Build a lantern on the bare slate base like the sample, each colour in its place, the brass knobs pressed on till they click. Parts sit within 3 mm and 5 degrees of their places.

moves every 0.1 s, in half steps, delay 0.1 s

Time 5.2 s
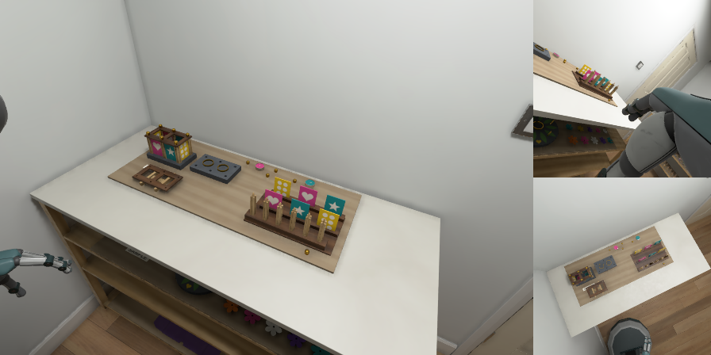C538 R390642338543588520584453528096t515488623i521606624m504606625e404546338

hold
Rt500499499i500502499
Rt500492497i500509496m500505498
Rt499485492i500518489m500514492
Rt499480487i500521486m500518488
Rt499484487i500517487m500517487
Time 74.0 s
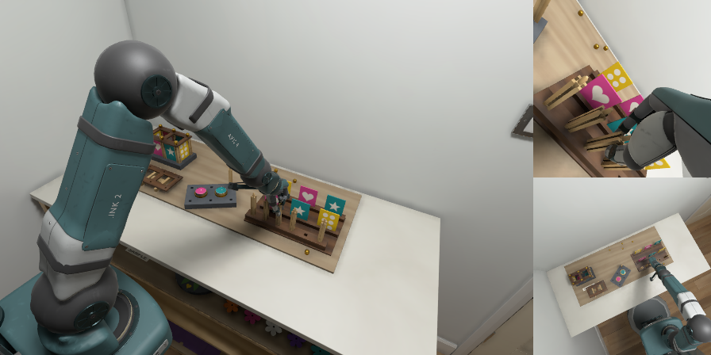C538 R519656410520598490543500590003t515532624i516557625m506543573e462537345

Rm500500497
Rm500500497
Rt501511497i501489496m500500497
Rm500500497
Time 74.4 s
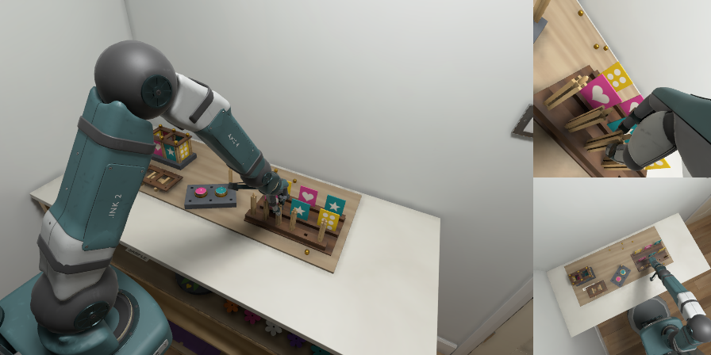C538 R519656410520598490543500590002t516533624i517557625m506543569e462537345

hold
R500496500m500500497
R500478500
R500458500m500500497
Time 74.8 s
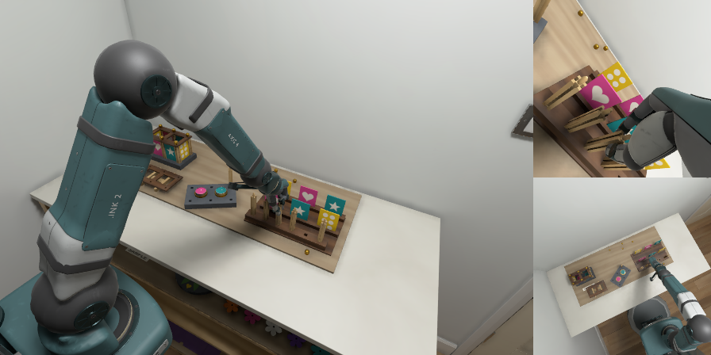C538 R519655410520598490543500590002t516533624i516557625m506544566e462536345

R500446500
R497440500
R495424503500498500500m500501498
R491408508
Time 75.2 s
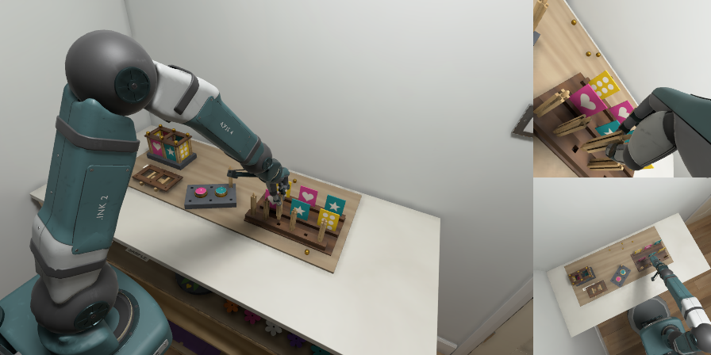C538 R519641411520598490543500590002t516533624i516557625m506544564e455532338

R480400515500494500500
R466404524499490502500
R449420539499486502500
R432442551500482500500
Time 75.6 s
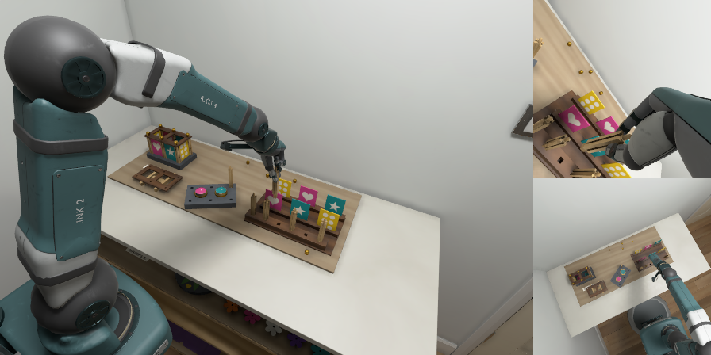C538 R514624414520598491538501592003t516533624i516557625m506545563e448528332

R420476559500478500500
R413504564500478500500
R412528566500478500500
R413542564500478500500
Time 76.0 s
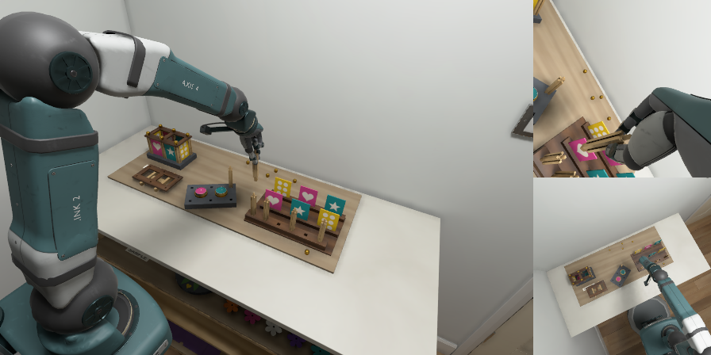C538 R498620426521598494523501597003t515533624i516557625m506545563e444528331

R414550560500478500500
R417554559502480501500
R417554559502480501500
R417554559502480501500
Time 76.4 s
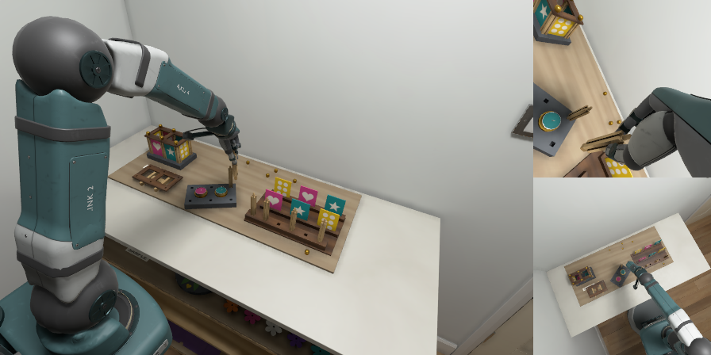C538 R481630439522598497508501600003t516533624i516557625m506545563e444530340

R417554557500480500500
R420556556502482501500
R427556550502484501500
R439556541502488501500
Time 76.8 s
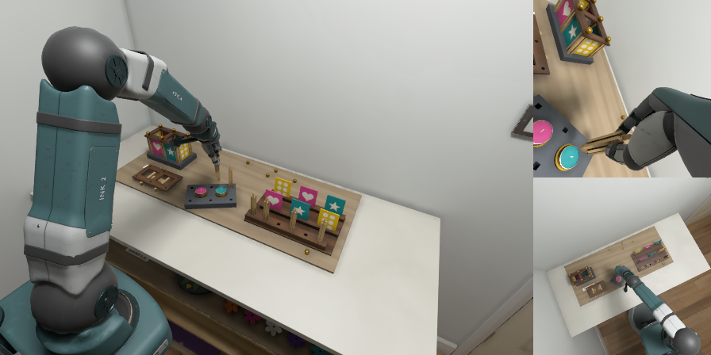C538 R465641450522598500495501600003t516533624i516557625m506545563e443535352

R462550526502492501500
R483540512
R496522502
R498506499
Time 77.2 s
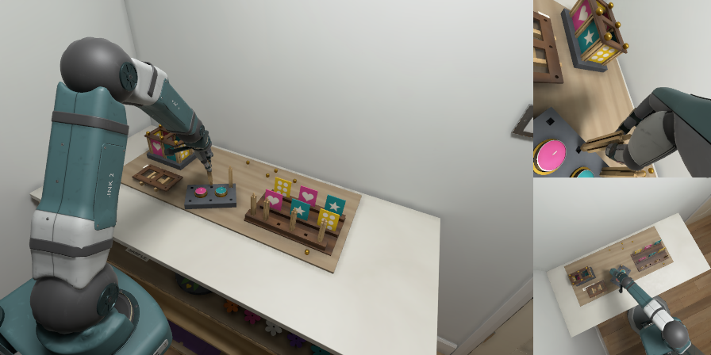C538 R459651455522598502490500600003t516533624i516557625m506545563e442540360

hold
hold
R503502500499502502500
R504504498498502503500
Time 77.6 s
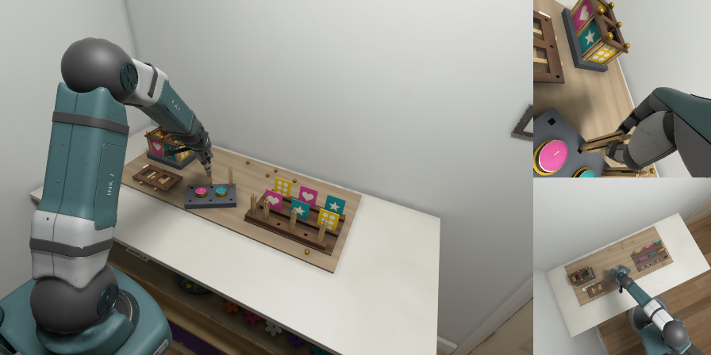C538 R459651455522598502490500600003t516533624i516557625m506545563e442540361

R503504500
R503504500
R501504498500500500500
R501508498
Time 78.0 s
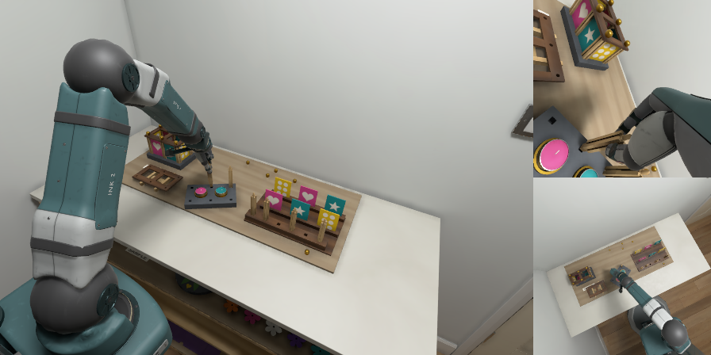C538 R459652455521598501492501600003t516533624i516557625m506545563e442541361

R500508500
R500508500
R500506500
hold
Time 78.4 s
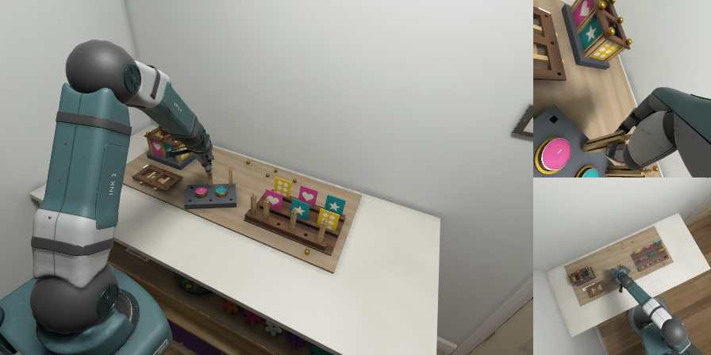C538 R459654455521598501492501600003t516533624i516557625m506545563e442541362

hold
hold
R500492500
R500486500
R500488500
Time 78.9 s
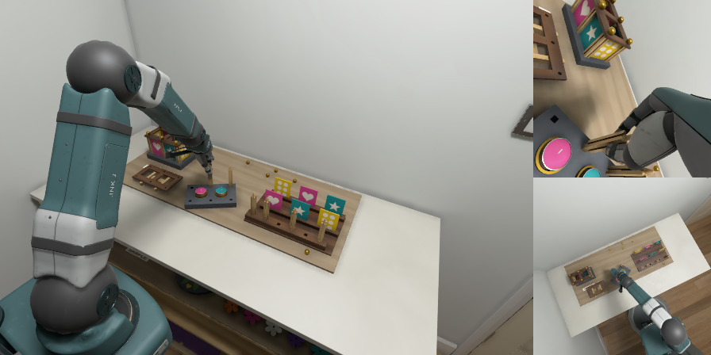C538 R459653455521598501492501600003t516533624i516557625m506545563e442541362

Rt500511497
hold
hold
hold
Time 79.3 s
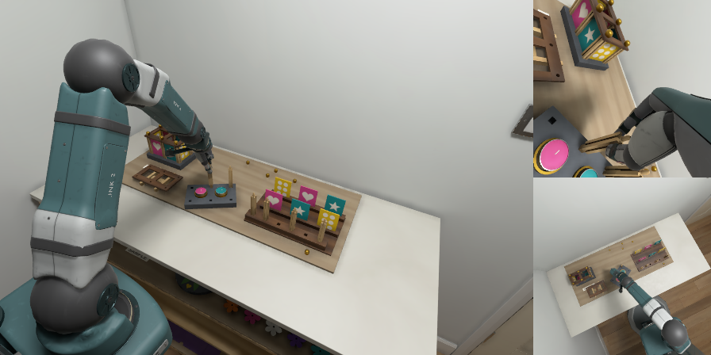C538 R459652455521598501492501600003t515533624i516557625m506545563e442541361

hold
R502504501499502502500
R503508502498504503500
R503510500498504503500
